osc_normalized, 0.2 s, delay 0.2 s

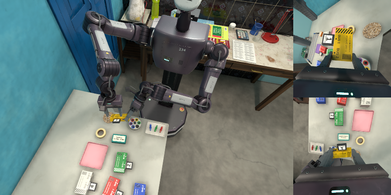R 556 -206 244, 16 13 -98, 33 -94 -7, 60. L 507 -159 151, 69 -32 -65, -72 -21 -66, 60. Camera 875 63 1004, -52 -16 -84, -33 94 3

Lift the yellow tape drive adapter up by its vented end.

[0.028, 0.018, -0.118, -0.004, 0.005, 0.000, -0.10, 0.000, 0.000, 0.000, 0.000, 0.000, 0.000, 0.09]
